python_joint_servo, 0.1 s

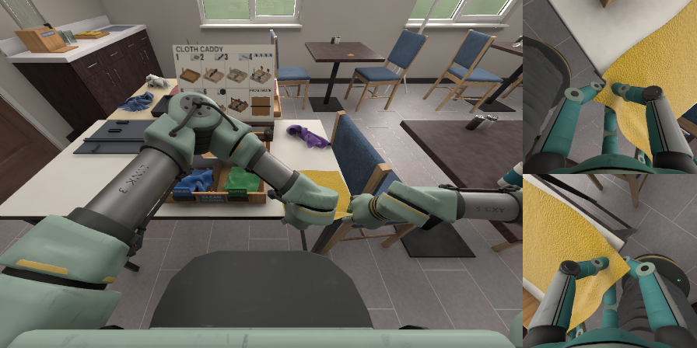R joints 90 68 -113 142 -158 86 59, 388 -293 17, 39 0 -92, -92 0 -39, 0, tips 0 -10 144, 5 4 144, -6 4 144. L joints 95 -10 -112 111 -142 95 98, 387 -108 16, 39 0 -92, 92 0 39, 0, tips 0 11 143, 4 -2 142, -6 -3 142. Torso joints 352. Base. Head 0 48. Camera 104 -3 535, 67 0 -75, 0 -100 0
right.servo_j([1.563, 1.182, -1.977, 2.483, -2.757, 1.495, 1.026])
right.gripper.move(0.000)
right.move_thumb(0.000, -0.010, 0.144)
right.move_index(0.005, 0.004, 0.144)
right.move_middle(-0.006, 0.004, 0.144)
left.servo_j([1.665, -0.170, -1.960, 1.942, -2.482, 1.662, 1.709])
left.gripper.move(0.000)
left.move_thumb(0.000, 0.011, 0.143)
left.move_index(0.004, -0.002, 0.142)
left.move_middle(-0.006, -0.003, 0.142)
torso.move(0.352)
base.move(0.000, 0.000, 0.000)
head.move(0.000, 0.837)

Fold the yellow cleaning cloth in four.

right.servo_j([1.573, 1.188, -1.972, 2.488, -2.745, 1.500, 1.018])
right.gripper.move(0.011)
right.move_thumb(0.000, 0.007, 0.134)
right.move_index(-0.015, -0.009, 0.128)
right.move_middle(0.014, -0.009, 0.128)
left.servo_j([1.671, -0.169, -1.955, 1.945, -2.477, 1.666, 1.707])
left.gripper.move(0.003)
left.move_thumb(0.000, -0.002, 0.136)
left.move_index(-0.011, 0.006, 0.130)
left.move_middle(0.012, 0.007, 0.129)
